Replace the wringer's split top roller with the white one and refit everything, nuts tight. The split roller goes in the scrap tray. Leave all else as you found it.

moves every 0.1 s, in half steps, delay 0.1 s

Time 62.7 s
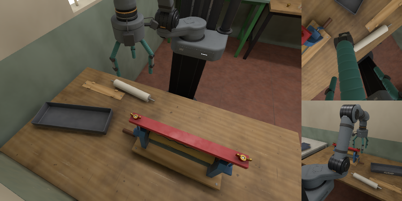C553 R483596366501600500409500540128e507516419

hold
R500494500
R500482500e500482500
R500466500e500464500
R500452500e500456500
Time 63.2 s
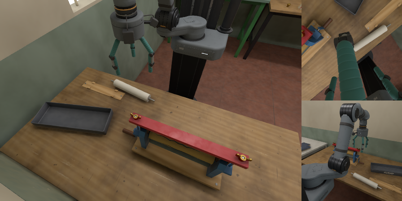C553 R483593366501600500409500540128e507515419

R500450500e500458500
R500454500e500458500
R500458500e500458500
R500466500e500458500
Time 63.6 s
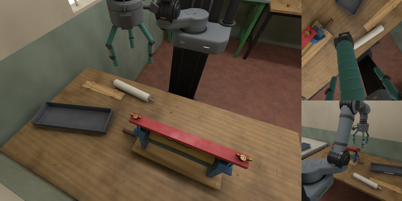C553 R483583366501600500409500540128e508505419

R500480500e499468498
hold
hold
hold
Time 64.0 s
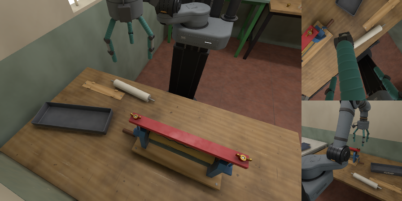C553 R483579366501600501409500540128e507499419

hold
hold
B500504500
B500516500
B500532500
